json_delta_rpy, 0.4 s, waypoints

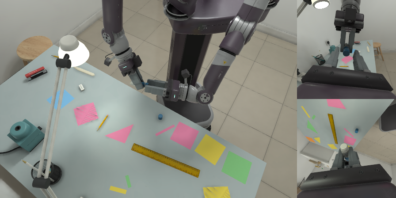R 300 -405 240, 49 32 -81, -86 34 -38, 18. L 313 -371 240, -38 -92 3, -83 33 -44, 45. Camera 784 -468 895, -53 11 -84, 20 98 0

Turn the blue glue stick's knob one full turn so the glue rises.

{"right": {"position": {"x": 0.1, "y": -0.4, "z": 0.4}, "rotation": {"roll": -0.1, "pitch": -0.2, "yaw": 0.1}, "grip": 0.00}, "left": {"position": {"x": -0.3, "y": -1.9, "z": 0.0}, "rotation": {"roll": 0.1, "pitch": 0.1, "yaw": 0.1}, "grip": 0.05}}
